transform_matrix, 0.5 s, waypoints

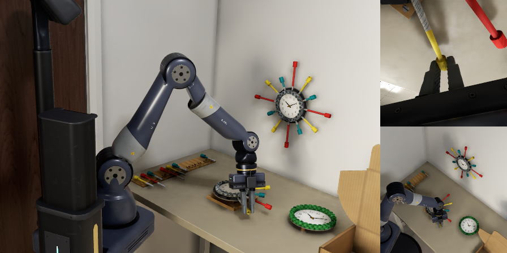R 262 -388 842, -25 -19 -95, 61 -79 0, 14. Camera -1163 -767 1607, 88 37 -31, 40 -92 4
matrix: 0.749 0.614 -0.249 0.262 0.584 -0.790 -0.188 -0.388 -0.312 -0.005 -0.950 0.842; gripper: 0.014

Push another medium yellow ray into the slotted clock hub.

matrix: 0.749 0.614 -0.248 0.274 0.585 -0.790 -0.187 -0.380 -0.311 -0.005 -0.950 0.843; gripper: 0.010
